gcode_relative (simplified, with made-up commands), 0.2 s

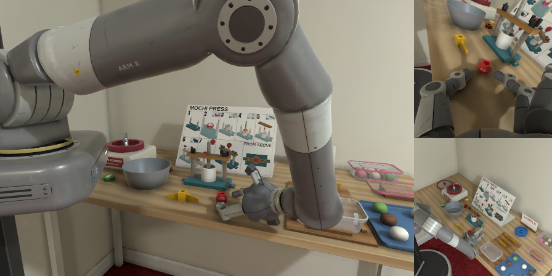R 493 131 24, -36 86 -36, 87 45 22, 49, tips 0 -38 175, 30 124 157, 0 34 178, -30 119 162. Base. Camera 252 -490 355, 25 94 -21, 97 -26 1

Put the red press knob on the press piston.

G91 G1 X0.1 Y0.5 Z0.6 A-1.1 B-0.1 C-0.1 S53.2
